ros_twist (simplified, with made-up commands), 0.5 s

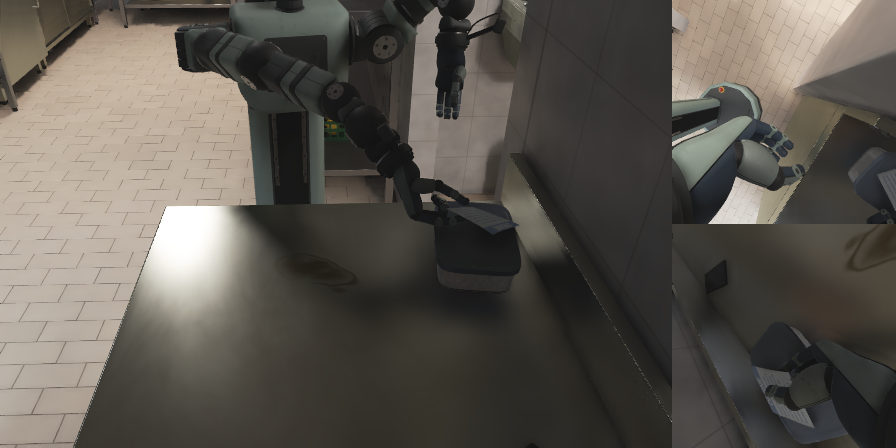R 741 159 979, 54 84 -3, 36 -26 -90, 5, tips 13 27 104, 13 52 105, 5 37 62, -8 34 55. L 462 253 1023, 80 -31 -51, 47 -19 86, 22, tips 13 -22 104, 18 -57 105, 4 -56 105, -11 -57 102. Camera 1465 -193 1471, -81 18 -55, 21 98 0

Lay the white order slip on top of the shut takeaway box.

right_twist: {linear: {x: 0.002, y: -0.017, z: 0.009}, angular: {x: 0.00, y: 0.00, z: 0.00}}
right_gripper: {position: 0.007}
right_thumb: {thumb_x: 0.000, thumb_y: 0.000, thumb_z: 0.000}
right_index: {index_x: 0.001, index_y: -0.002, index_z: 0.000}
right_middle: {middle_x: 0.000, middle_y: 0.000, middle_z: 0.000}
right_ring: {ring_x: 0.000, ring_y: 0.000, ring_z: 0.000}
left_twist: {linear: {x: 0.000, y: 0.000, z: 0.000}, angular: {x: 0.00, y: 0.00, z: 0.00}}
left_gripper: {position: 0.022}
left_thumb: {thumb_x: 0.000, thumb_y: 0.000, thumb_z: 0.000}
left_index: {index_x: 0.000, index_y: 0.000, index_z: 0.000}
left_middle: {middle_x: 0.000, middle_y: 0.000, middle_z: 0.000}
left_ring: {ring_x: 0.000, ring_y: 0.000, ring_z: 0.000}
